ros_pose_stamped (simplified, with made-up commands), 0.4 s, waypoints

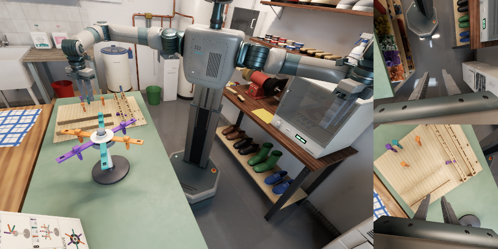R 443 -553 1093, -1 1 -100, -10 100 2, 35. L 362 552 1273, -1 0 -100, -70 71 1, 44. Base. Camera 1033 217 1595, -76 -24 -60, -37 92 10
right_pose: {position: {x: 0.4426, y: -0.5535, z: 1.0930}, orientation: {x: 0.048, y: -0.999, z: -0.007, w: 0.005}}
right_gripper: {position: 0.0350}
left_pose: {position: {x: 0.3619, y: 0.5518, z: 1.2729}, orientation: {x: 0.381, y: -0.925, z: -0.004, w: 0.003}}
left_gripper: {position: 0.0436}
base: {forward: 0.0000, left: 0.0000, turn_left: 0.000}

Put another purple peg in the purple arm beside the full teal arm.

right_pose: {position: {x: 0.3628, y: -0.6926, z: 1.0448}, orientation: {x: -0.191, y: -0.982, z: -0.004, w: 0.003}}
left_pose: {position: {x: 0.3618, y: 0.5517, z: 1.2729}, orientation: {x: 0.381, y: -0.925, z: -0.004, w: 0.003}}
base: {forward: -0.0001, left: 0.0000, turn_left: 0.000}
